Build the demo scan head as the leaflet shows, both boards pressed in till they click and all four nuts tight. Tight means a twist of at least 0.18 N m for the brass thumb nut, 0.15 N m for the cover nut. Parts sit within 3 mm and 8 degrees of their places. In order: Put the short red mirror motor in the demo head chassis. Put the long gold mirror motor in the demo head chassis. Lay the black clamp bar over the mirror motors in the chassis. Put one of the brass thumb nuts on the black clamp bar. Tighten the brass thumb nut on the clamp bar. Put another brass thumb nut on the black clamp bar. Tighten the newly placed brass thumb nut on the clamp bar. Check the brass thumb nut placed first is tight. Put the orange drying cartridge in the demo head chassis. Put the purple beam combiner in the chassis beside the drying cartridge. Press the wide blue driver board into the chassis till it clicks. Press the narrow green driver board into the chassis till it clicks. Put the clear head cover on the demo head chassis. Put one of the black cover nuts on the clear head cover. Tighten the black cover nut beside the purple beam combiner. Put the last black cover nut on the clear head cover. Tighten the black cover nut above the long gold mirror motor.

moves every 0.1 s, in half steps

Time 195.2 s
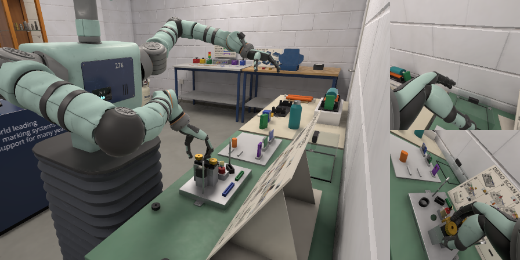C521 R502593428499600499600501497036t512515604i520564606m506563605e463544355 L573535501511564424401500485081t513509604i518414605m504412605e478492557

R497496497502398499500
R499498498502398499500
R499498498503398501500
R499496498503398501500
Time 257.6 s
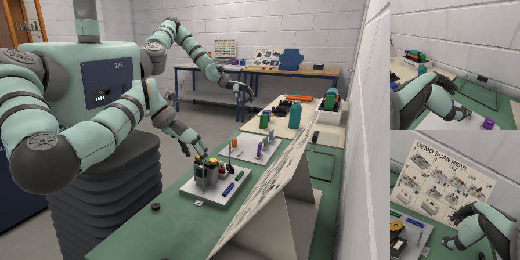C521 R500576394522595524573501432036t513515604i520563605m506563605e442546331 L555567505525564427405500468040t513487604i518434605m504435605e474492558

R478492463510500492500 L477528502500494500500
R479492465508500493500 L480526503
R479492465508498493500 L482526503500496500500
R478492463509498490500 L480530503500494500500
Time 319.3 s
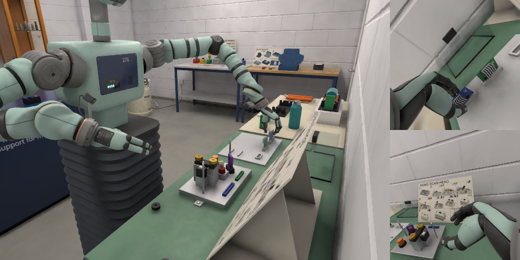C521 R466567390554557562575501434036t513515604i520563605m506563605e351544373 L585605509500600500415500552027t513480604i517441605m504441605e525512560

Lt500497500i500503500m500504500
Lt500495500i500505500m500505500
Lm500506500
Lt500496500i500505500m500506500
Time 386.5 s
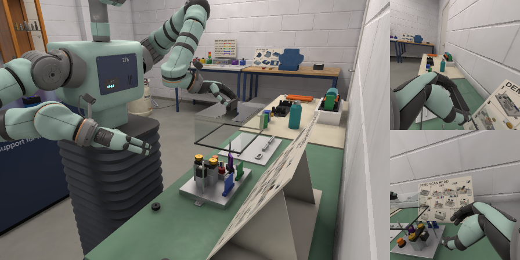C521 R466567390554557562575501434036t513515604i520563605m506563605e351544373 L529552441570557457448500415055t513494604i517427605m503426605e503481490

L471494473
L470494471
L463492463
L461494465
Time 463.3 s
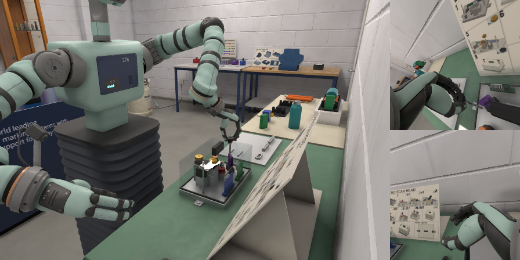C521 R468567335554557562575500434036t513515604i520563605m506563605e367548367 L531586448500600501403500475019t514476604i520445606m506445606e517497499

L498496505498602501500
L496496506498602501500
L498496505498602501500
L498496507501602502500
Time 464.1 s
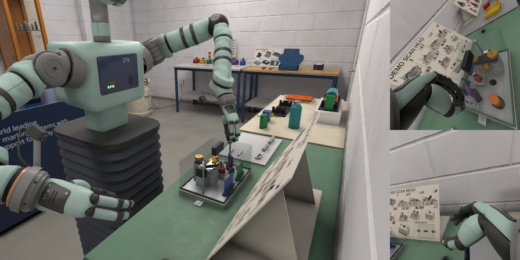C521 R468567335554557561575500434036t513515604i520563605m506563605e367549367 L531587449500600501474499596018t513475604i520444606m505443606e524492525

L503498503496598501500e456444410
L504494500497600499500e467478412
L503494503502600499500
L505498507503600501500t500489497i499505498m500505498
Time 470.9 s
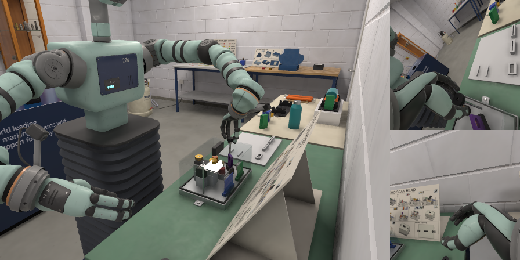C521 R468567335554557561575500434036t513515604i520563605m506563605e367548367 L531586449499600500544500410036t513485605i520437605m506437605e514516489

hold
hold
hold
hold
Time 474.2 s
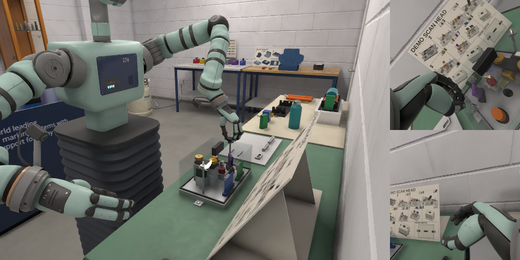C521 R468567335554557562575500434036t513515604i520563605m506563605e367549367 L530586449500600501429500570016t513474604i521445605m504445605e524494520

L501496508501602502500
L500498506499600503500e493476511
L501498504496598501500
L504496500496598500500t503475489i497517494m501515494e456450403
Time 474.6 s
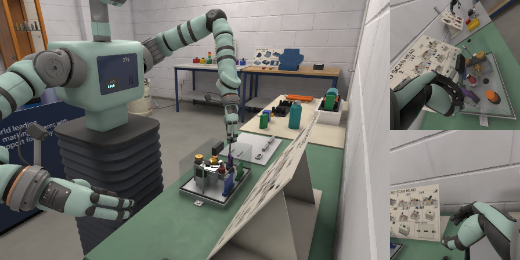C521 R468567335554557561575500434036t513515604i520563605m506563605e367548367 L531587449500600499498501600016t511474604i521446605m504445605e522488520

L504494500497600499500e473490422
L503496503503602501500
L503496503503602501500
L503496503502600499500t504472488i496514494
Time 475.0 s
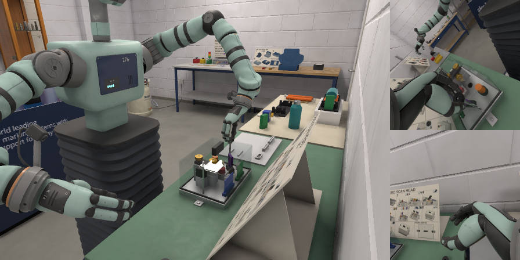C521 R468567335554557562575500434036t513515604i520563605m506563605e367548367 L531586449499600500569500572016t512474604i521446605m505445605e518490507

L503496503502600499500
L503496501500602500500
L502498499499602498500
L500498500499600498500
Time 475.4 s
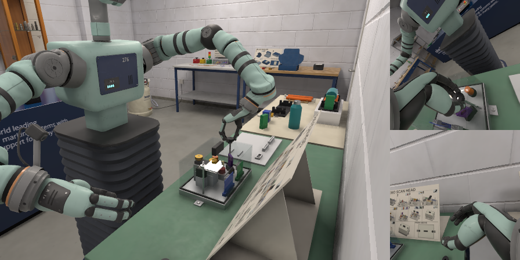C521 R467567335554557561575500434036t513515604i520563605m506563605e367548367 L531586449500600500600500503017t514474604i519445605m504445605e517503496

L500496500500600500500
L499498503500602500500t500473488i499517494
L498498505499602498500
L496496506499602498500t496474488
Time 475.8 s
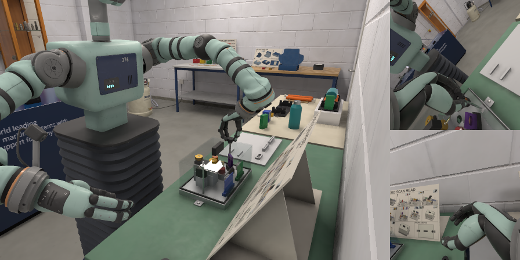C521 R467567335554557562575500434036t513515604i520563605m506563605e367548367 L531586448500600500573500432015t518473604i521447605m504445605e511511486

L496496506500592500500
L495498504500554500500
L491496499t493475489i497508497
hold
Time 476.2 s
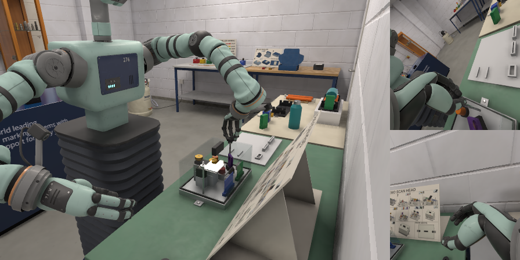C521 R468567335554558561575500434036t513515604i520563605m506563605e367548367 L532587449500600500546500411009t519470603i519452603m505445605e506508481

L489496498t491478490i498506498m500515493
hold
Lt495490496i500503499m500508497
Lt501500500i500499500m499500500
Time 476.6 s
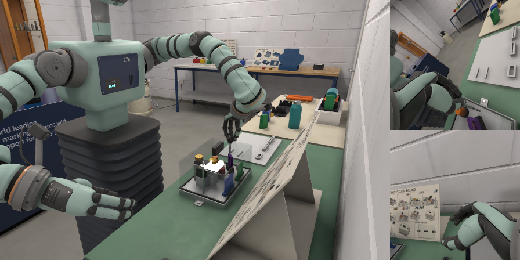C521 R468567335554558561575500434036t513515604i520563605m506563605e367548368 L532587449500600500546500411009t519470603i519453603m506445605e506508481

Lt501501500i500498500m499499500
Lt500501500i500498500m499499500
Lt498501500i500499500m500498500
Lt497502500i499500500m500497500
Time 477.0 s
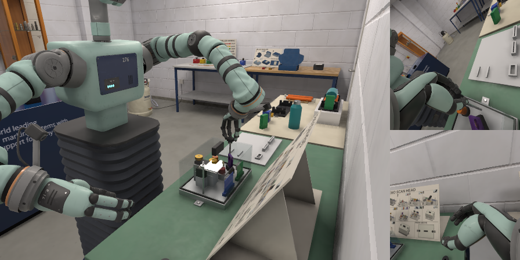C521 R467567335554557561575500434036t513515604i520563605m506563605e367548367 L531586449500600500546500411016t522473604i520447604m505443605e506508481

Lt493511500i500492500m500492500
Lt490513500i500489500m500494500
Lt489513500i500488500m500497500
Lt495505501i500495501
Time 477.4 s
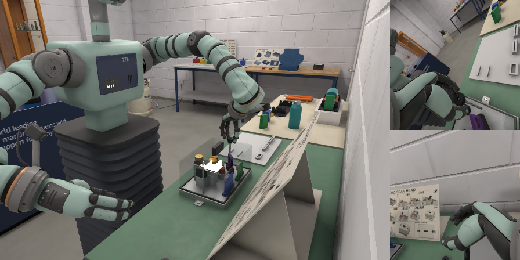C521 R467567335554557562575500434036t513515604i520563605m506563605e367548367 L531586448500600500546500411037t512486604i520436605m505437605e506508480

Lt499500501i500500501
hold
L500498504500478500500t501498500
L499498503500440500500
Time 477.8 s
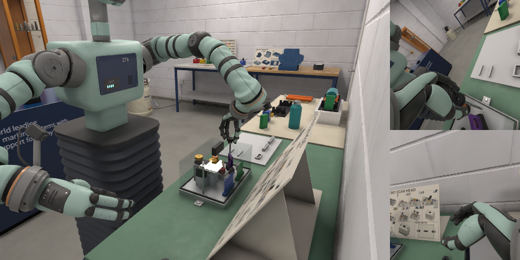C521 R467567335554557562575500434036t513515604i520563605m506563605e367548367 L531587448500600500558500419035t512485605i520437606m505437605e506509481

L499498503500414500500
L500498504500408500500
L500496506500406500500
L498496505500406500500
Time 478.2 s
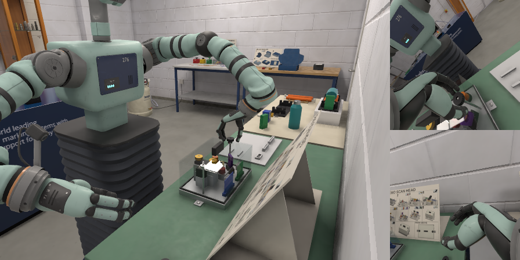C521 R468567335554557562575500434036t513515604i520563605m506563605e367548367 L531587448500600501597500475035t512484605i520437606m505437605e513509488

L498496505498426501500
L498496505498464501500
hold
hold
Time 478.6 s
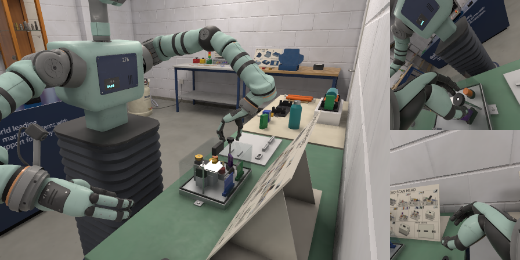C521 R467567335554557561575500434036t513515604i520563605m506563605e367548367 L531586449500600501600500500035t512484605i520437606m505437605e515504493

hold
hold
hold
hold
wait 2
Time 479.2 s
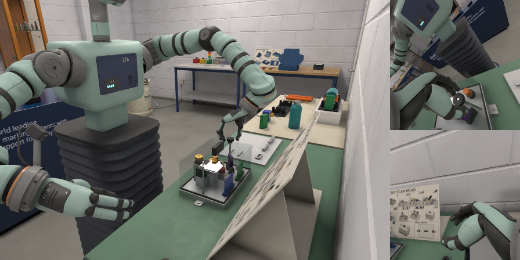C521 R467567335554557561575500434036t513515604i520563605m506563605e367548367 L531586449500600500600500500035t512484605i520437606m505437605e515504493

hold
Lt500499500i500502500m500501500
Lt500495500i500506500m500505500
hold
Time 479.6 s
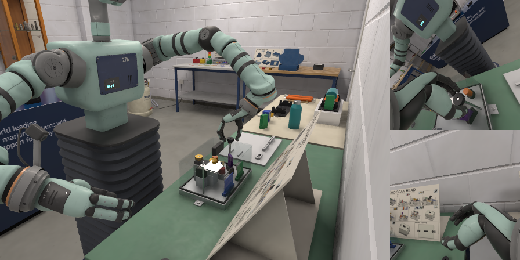C521 R468567335554557562575500434036t513515604i520563605m506563605e367548367 L531587449500600500600500500030t513482605i520441606m505440605e515504493

Lt500495500i500506500m500505500
Lt500495500i500506500m500505500
Lt500495500i500506500m500505500
Lt500500499i500501500m500505500
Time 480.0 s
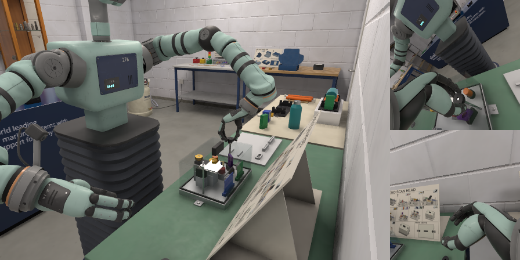C521 R467567335554557561575500434036t513515604i520563605m506563605e367548367 L531586449500600500600500500021t513478605i520445606m505445606e515504493

Lt501493498i499505498m500503498
Lt502481494i499510496m500507496
Lt503474491i498514495m500510495
L499496503500502500500t502479493i498511496m500509496
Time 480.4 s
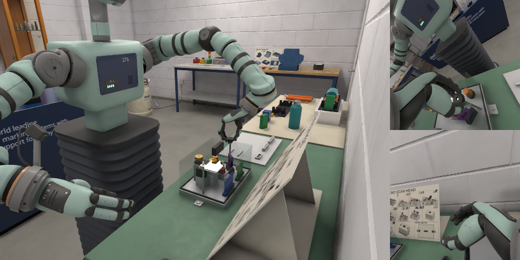C521 R468567335554557561575500434036t513515604i520563605m506563605e367548367 L531587449500600500600500499018t514476604i520447605m505445605e515504493

L499496503500528500500
L498496501497566499500
L500496500497588499500t500478492i498512496m500510496
L498496501500594500500t498476490i498514495m500511495
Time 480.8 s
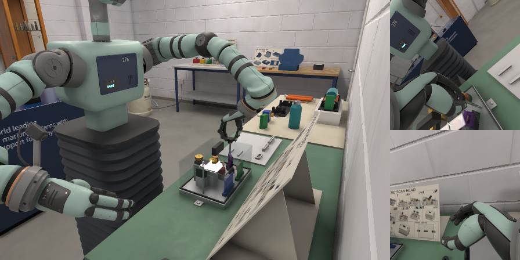C521 R467567335554557561575500434036t513515604i520563605m506563605e367548367 L531586448500600499587500451017t517475604i520445605m505446604e512509487

L498496505502596499500t498474489i498517494m500512495
L498496507499594498500
L497496503500566500500t494475490
L496496500500528500500t492476490i498513496m499513495
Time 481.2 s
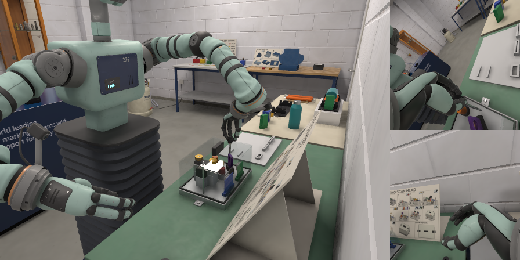C521 R468567336554558561575500434036t513515604i520563605m506563605e367548367 L532586449500600500549500413011t520472603i520451604m506446604e507509482

hold
L491496499
Lt490479490i498510496m500514493
hold
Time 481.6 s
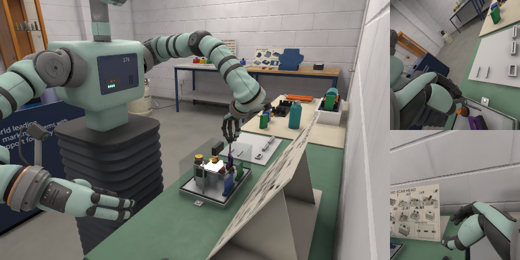C521 R468567335554558561575500434036t513515604i520563605m506563605e367548367 L532586449500600500546500411011t520471603i519451605m505446605e506508481

Lt493485494i499507497m500510496
Lt498496499i500502499m500503499
Lt500501500i500499500m500499500
Li500499500m500499500
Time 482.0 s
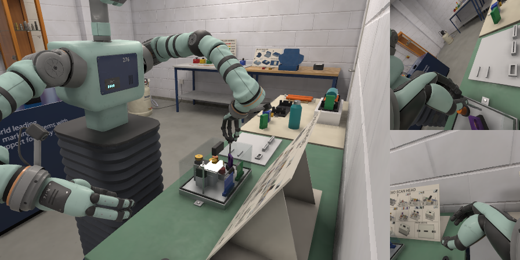C521 R468567335554557561575500434036t513515604i520563605m506563605e367548367 L532586449500600500546500411014t521473604i520449605m505445605e506508481

Lt499501500i500499500m500498500
Lt498502500i499499500m500498500
Lt496507500i500493500m500494500
Lt492511500i500489499m500492500
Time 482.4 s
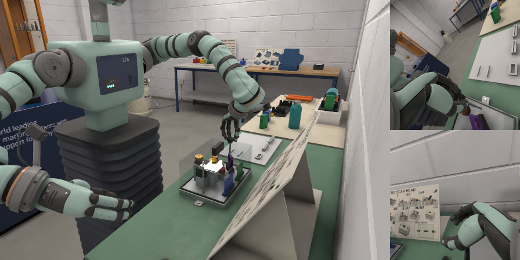C521 R467567335554557561575500434036t513515604i520563605m506563605e367548367 L531586448500600500546500411024t520478604i520443605m505440605e506508481

L497498503500498500500t491511500i499489499m500495500
Lt494506501i500495500
Lt498501501i500500501m501500500
hold
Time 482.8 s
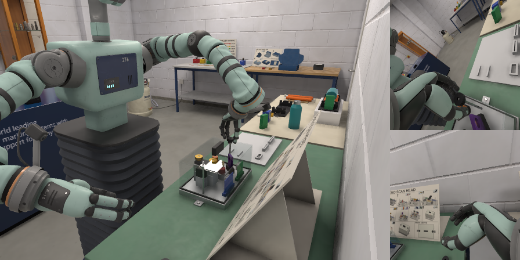C521 R467567335554557561575500434036t513515604i520563605m506563605e367548367 L531586448500600500547500411037t513485605i520436605m505437605e506508481

Lt500499500
hold
hold
hold
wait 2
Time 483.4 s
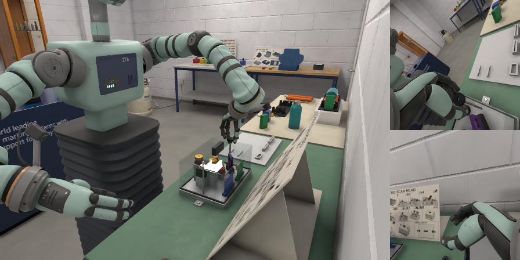C521 R467567335554557561575500434036t513515604i520563605m506563605e367548367 L531586448500600500547500412035t513485604i520437606m506437605e506508481

hold
hold
hold
hold
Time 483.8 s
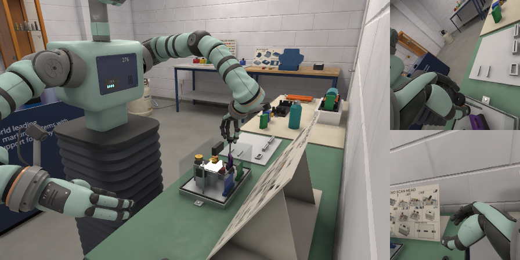C521 R468567335554557561575500434036t513515604i520563605m506563605e367548367 L531586448500600500547500412035t513485604i520437606m506437605e506508481

hold
hold
hold
hold
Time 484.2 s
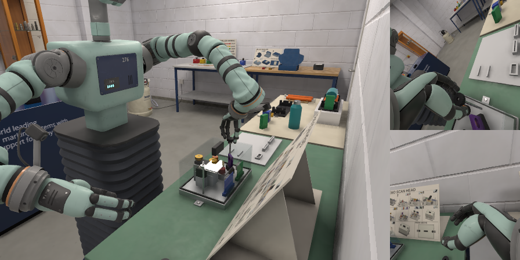C521 R467567335554557561575500434036t513515604i520563605m506563605e367548367 L531586448500600500547500412035t513485604i520437606m506437605e506508481

hold
hold
hold
hold
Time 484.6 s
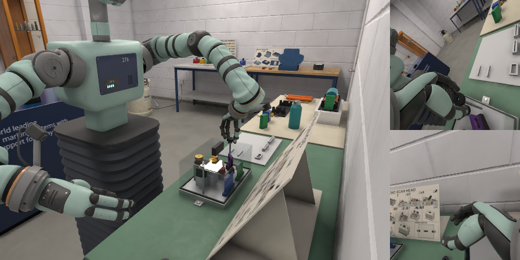C521 R467567335554557561575500434036t513515604i520563605m506563605e367548367 L531586448500600500547500412035t513485604i520437606m506437605e506508481

hold
hold
hold
hold
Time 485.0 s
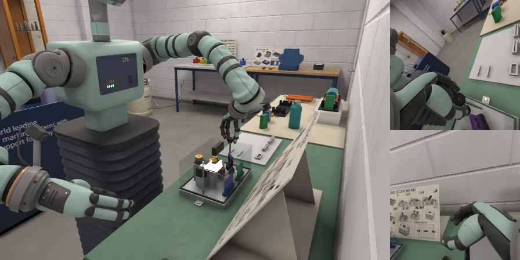C521 R467567335554557561575500434036t513515604i520563605m506563605e367548367 L531586448500600500547500412035t513485604i520437606m506437605e506508481

hold
hold
hold
hold
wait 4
